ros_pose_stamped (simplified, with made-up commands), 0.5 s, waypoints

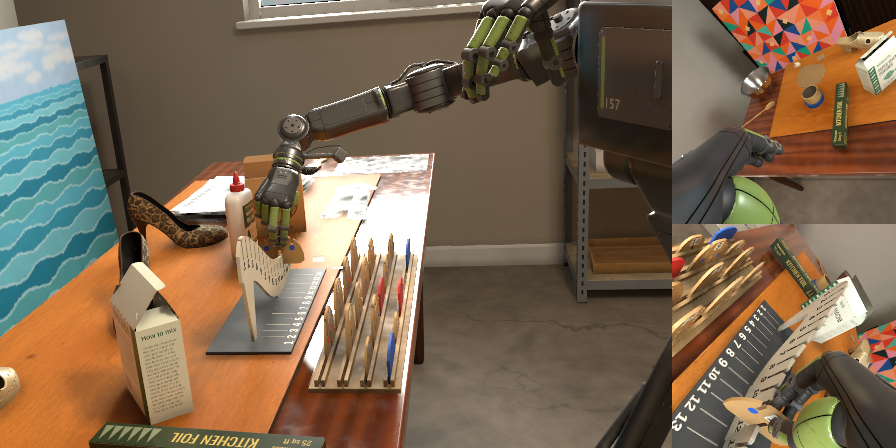R 537 -497 119, 20 -5 -98, 53 85 7, 0, tips 15 40 125, 24 54 126, 6 55 125, -10 43 56, -22 42 51. L 443 183 484, 0 0 -100, -100 0 0, 96, tips 15 12 123, 21 -106 124, 4 -106 125, -13 -107 122, -28 -104 102. Base. Camera 967 943 625, -34 -89 -31, -92 38 -8
right_pose: {position: {x: 0.5369, y: -0.4968, z: 0.1189}, orientation: {x: 0.276, y: 0.955, z: 0.004, w: 0.106}}
right_gripper: {position: 0.0000}
right_thumb: {thumb_x: 0.0151, thumb_y: 0.0402, thumb_z: 0.1246}
right_index: {index_x: 0.0242, index_y: 0.0542, index_z: 0.1258}
right_middle: {middle_x: 0.0057, middle_y: 0.0549, middle_z: 0.1251}
right_ring: {ring_x: -0.0103, ring_y: 0.0428, ring_z: 0.0559}
right_little: {little_x: -0.0219, little_y: 0.0415, little_z: 0.0514}
left_pose: {position: {x: 0.4433, y: 0.1832, z: 0.4839}, orientation: {x: 0.707, y: -0.707, z: -0.001, w: 0.001}}
left_gripper: {position: 0.0960}
left_thumb: {thumb_x: 0.0151, thumb_y: 0.0120, thumb_z: 0.1231}
left_index: {index_x: 0.0211, index_y: -0.1056, index_z: 0.1242}
left_middle: {middle_x: 0.0040, middle_y: -0.1062, middle_z: 0.1253}
left_ring: {ring_x: -0.0125, ring_y: -0.1069, ring_z: 0.1215}
left_little: {little_x: -0.0281, little_y: -0.1044, little_z: 0.1022}
base: {forward: 0.0000, left: 0.0000, turn_left: 0.000}

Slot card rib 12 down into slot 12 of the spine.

right_pose: {position: {x: 0.5360, y: -0.4969, z: 0.0977}, orientation: {x: 0.275, y: 0.956, z: 0.003, w: 0.105}}
right_thumb: {thumb_x: 0.0161, thumb_y: 0.0527, thumb_z: 0.1201}
right_index: {index_x: 0.0220, index_y: 0.0483, index_z: 0.1229}
right_middle: {middle_x: 0.0061, middle_y: 0.0498, middle_z: 0.1226}
right_ring: {ring_x: -0.0106, ring_y: 0.0432, ring_z: 0.0556}
right_little: {little_x: -0.0212, little_y: 0.0406, little_z: 0.0521}
left_pose: {position: {x: 0.4434, y: 0.1831, z: 0.4839}, orientation: {x: 0.707, y: -0.707, z: -0.001, w: 0.001}}
base: {forward: -0.0001, left: -0.0001, turn_left: 0.000}
